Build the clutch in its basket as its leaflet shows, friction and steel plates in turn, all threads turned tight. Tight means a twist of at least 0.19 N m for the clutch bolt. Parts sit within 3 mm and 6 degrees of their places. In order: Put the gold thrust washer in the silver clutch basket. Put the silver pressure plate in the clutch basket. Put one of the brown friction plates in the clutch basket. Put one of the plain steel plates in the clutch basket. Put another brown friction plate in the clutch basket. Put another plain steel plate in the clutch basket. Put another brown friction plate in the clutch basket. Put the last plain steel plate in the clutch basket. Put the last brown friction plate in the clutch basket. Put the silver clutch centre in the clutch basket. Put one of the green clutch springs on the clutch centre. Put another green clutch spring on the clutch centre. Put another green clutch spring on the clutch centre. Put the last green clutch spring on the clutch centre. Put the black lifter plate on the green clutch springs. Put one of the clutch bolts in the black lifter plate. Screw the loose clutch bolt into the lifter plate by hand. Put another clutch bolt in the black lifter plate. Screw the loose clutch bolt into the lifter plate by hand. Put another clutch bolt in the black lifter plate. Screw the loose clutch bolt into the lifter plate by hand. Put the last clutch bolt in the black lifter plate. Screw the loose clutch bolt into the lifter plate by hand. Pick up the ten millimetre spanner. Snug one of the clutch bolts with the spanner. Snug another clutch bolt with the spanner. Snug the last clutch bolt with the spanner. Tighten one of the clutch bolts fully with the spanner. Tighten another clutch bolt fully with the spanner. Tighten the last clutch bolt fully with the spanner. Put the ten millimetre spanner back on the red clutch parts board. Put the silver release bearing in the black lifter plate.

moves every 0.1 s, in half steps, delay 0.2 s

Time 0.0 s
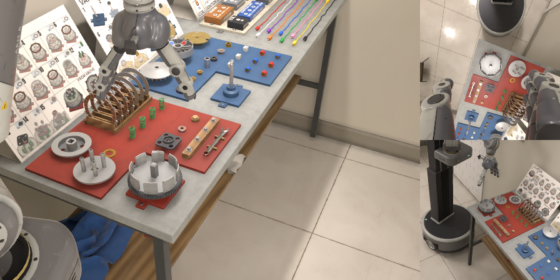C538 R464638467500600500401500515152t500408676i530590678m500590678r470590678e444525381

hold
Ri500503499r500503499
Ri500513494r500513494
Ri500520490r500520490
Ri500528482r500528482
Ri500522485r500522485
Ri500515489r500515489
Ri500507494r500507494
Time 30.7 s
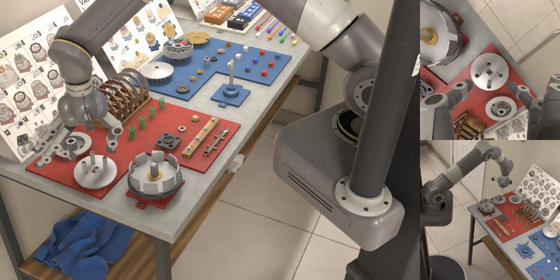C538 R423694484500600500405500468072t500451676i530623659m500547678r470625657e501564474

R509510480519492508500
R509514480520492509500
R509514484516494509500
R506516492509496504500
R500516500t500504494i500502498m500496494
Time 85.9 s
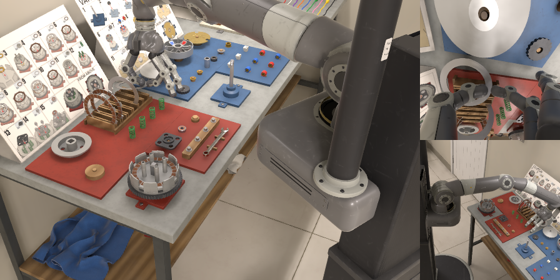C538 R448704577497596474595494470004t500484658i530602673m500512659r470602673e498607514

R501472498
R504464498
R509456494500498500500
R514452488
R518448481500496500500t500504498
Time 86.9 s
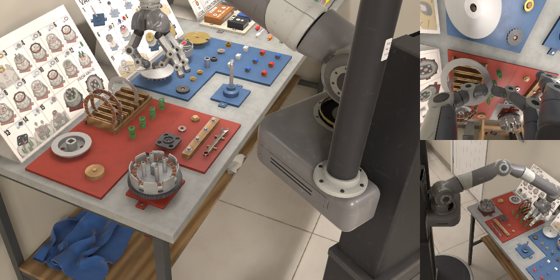C538 R454684570498597475597496477004t500484658i530602672m500512659r470602672e496584505

R512488420512466501500i500505497r500505497
R511492419513464499500i500504497r500505497
R511494419514466498500i500504498
R511494419514466498500t500504497
R511494419514466498500
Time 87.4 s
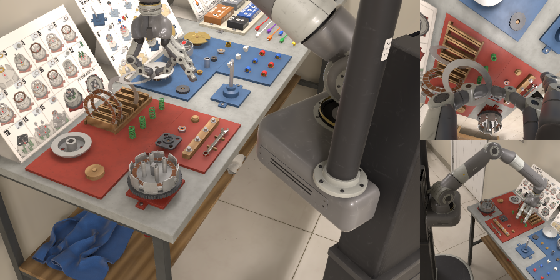C538 R458680550502599487600499505003t500484658i530609668m500511659r470610668e495563485

R511494419512466496500
R512494420512464496500
R512494420512464496500
R512494418512466494500
R511494419511466491500
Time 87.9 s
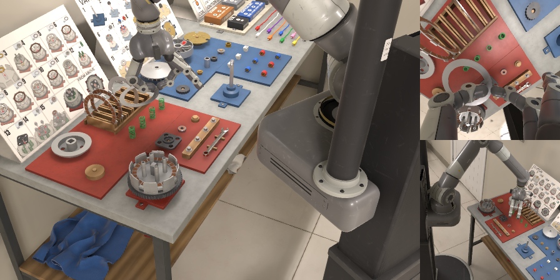C538 R462678528505600501592495538003t500484658i530612667m500511659r470611667e500548464

R511496419511466491500
R511496419511468491500
R511494419511466491500
R511494419510466490500i500499500
R511496419511468488500
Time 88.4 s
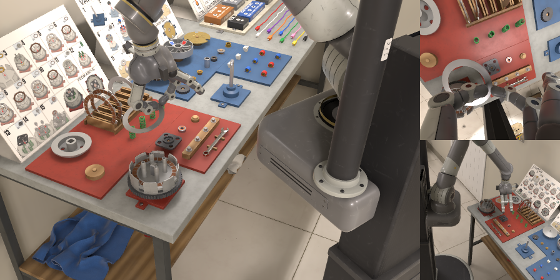C538 R466677506509598515574483565003t500484658i530612667m500511659r470611667e507540446

R513496423511468488500
R510500431508472489500i500501499
R508504444505478489500
R504516463503484492500r500501499
R502526480502492497500
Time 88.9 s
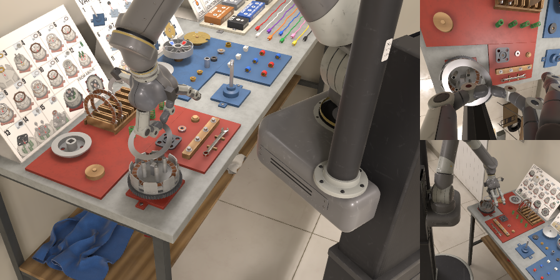C538 R469676485512595528550470581003t500485658i530611667m500511659r470611667e514537428

R503524492501498498500
R501518498i500500501r500500501
R500510500i500497502r500497503
Ri500494504r500493504
Rr500496502
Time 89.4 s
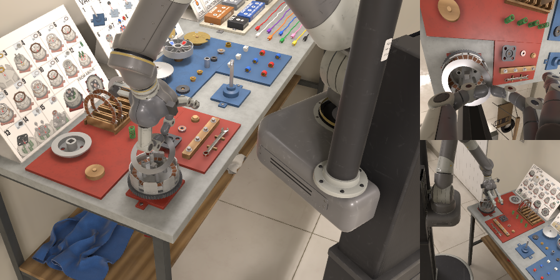C538 R469681481513594531544467583003t500485658i530612667m500511659r470612667e511540424

Ri500494503r500497501
Ri500495503r500496502
R500500500496502502500
R500500500492504504500
R500500503
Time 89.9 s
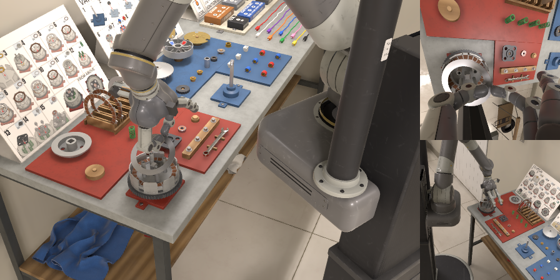C538 R469682481513594530544467583003t500485658i530603672m500511659r470605671e511540424

hold
R500504500499500502500
R500508500
R502510501
R501510498
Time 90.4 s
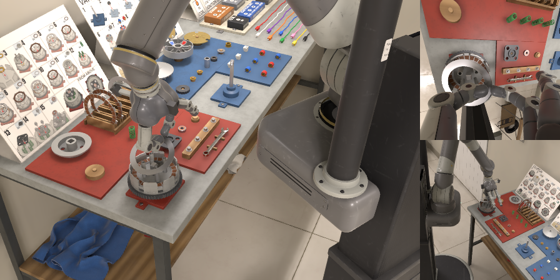C538 R469682481512596527546471584003t500485658i530602673m500511659r470603672e511539427

R500510497
R500510500
R500510503
R502510501
R500508500
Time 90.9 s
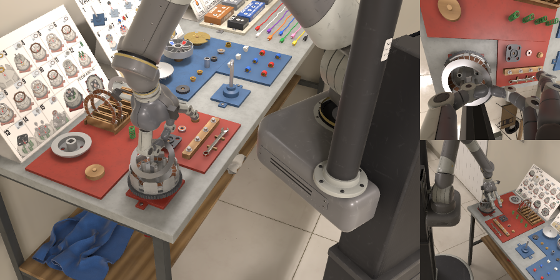C538 R469685481512596527546471584003t500485658i530602673m500511659r470603672e509540427

R500508500
R500510500
R500510500
R500508500
R500508500m500498500r500499501
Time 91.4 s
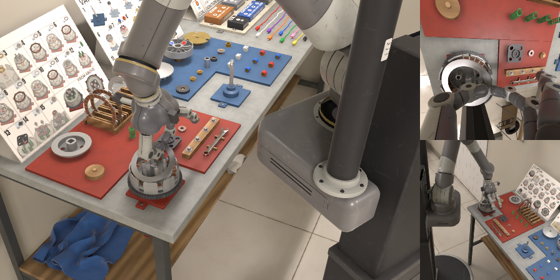C538 R469688481512596527546471584003t500485658i530602673m500511659r470603672e507542427

R500506500t500501499m500499500r500499500
Rt500499500m500501500r500500499
Rt500497500m500502500r500501500
Rt500496500m500504500
Rt500495500m500505500
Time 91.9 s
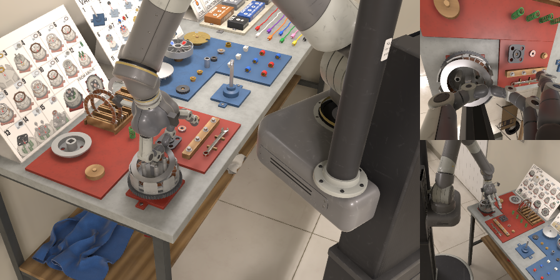C538 R469690481512596527546471584003t500485658i530602673m500512660r470602672e506543427

Rt500493500i500511493m500507500r500510494
Rt500495500i500516490r500514490
Ri500516489r500514490
Rt500499500i500512491r500512491
Rr500509493
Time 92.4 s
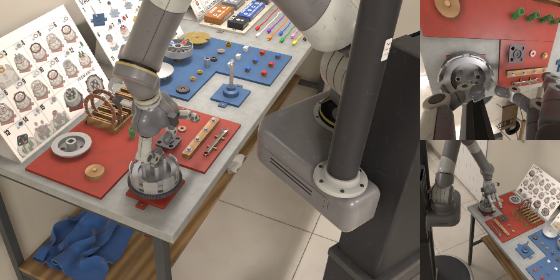C538 R469690481512596526546471584018t500477658i530615665m500519660r470613666e506543427

hold
Ri500504496
Rr500502498
Ri500503498
hold
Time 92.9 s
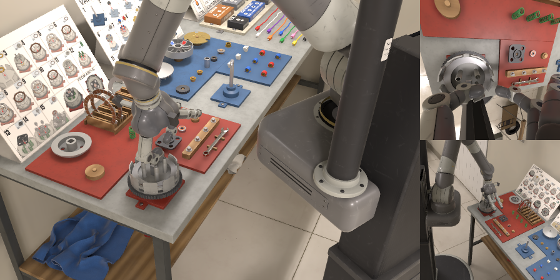C538 R469690481512596526546471584020t500477658i530622659m500520660r470622659e506543427

Rr500503497
R502498501
R502488501
R500474500500498500500t500499500m500502500
R498462506497494500500
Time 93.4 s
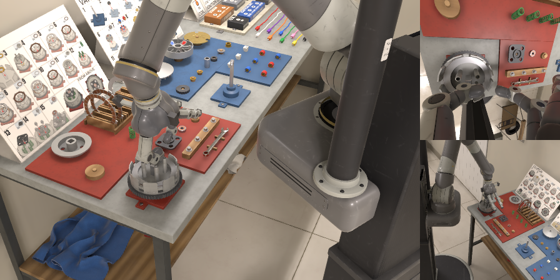C538 R469689481512596526546471584020t500477658i530625657m500520660r470622659e506543427

R494458513494490501500t500497500m500504500
R491468523493486503500
R487480525492484504500t500496500m500504500
R486488527490482503500t500496500m500504500
R486494530489480505500
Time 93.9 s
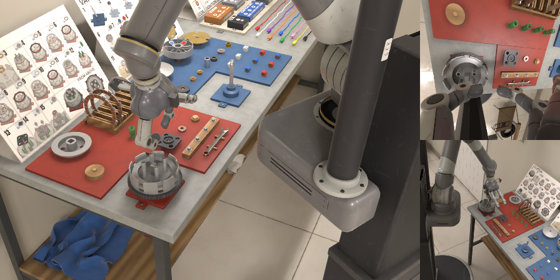C538 R468680485507597523539476589026t500474658i530625657m500524660r470622659e513537432

R488498531489480505500t500495500m500504500
R486498530491478506500t500497500
R485496528491478506500t500495500m500505500
R486496530490480507500t500497500m500503500
R488498531491480509500t500494501m500505501
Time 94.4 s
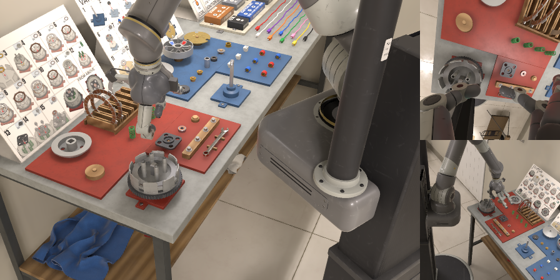C538 R463679492500599515521485597036t500469658i530625657m500529660r470622659e514534445

R488498531493480507500t500497500m500502500
R485498528493478507500t500494504m500506504
R485498528491478509500m500505505
R488498531491480509500t500494507m500506507
R488498531493480510500
